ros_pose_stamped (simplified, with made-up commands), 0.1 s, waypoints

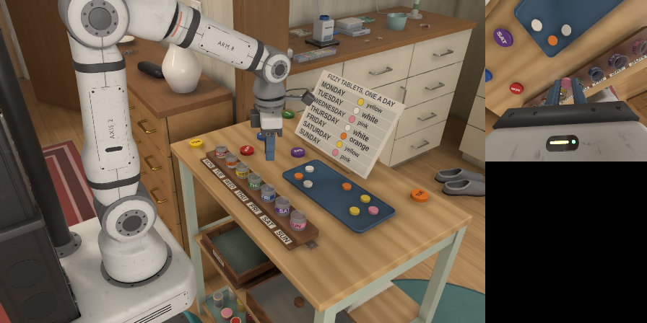R 421 -30 102, 1 0 -100, -52 -86 0, 22. Base. Camera -87 -713 627, 45 71 -54, 84 -54 -2
pose: {position: {x: 0.4215, y: -0.0303, z: 0.1023}, orientation: {x: 0.963, y: -0.268, z: 0.004, w: 0.000}}
gripper: {position: 0.0220}
base: {forward: 0.0000, left: 0.0000, turn_left: 0.000}

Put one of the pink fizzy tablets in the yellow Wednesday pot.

pose: {position: {x: 0.3774, y: 0.0217, z: 0.0767}, orientation: {x: 0.927, y: -0.375, z: -0.001, w: 0.000}}
gripper: {position: 0.0181}
base: {forward: 0.0004, left: 0.0000, turn_left: 0.000}
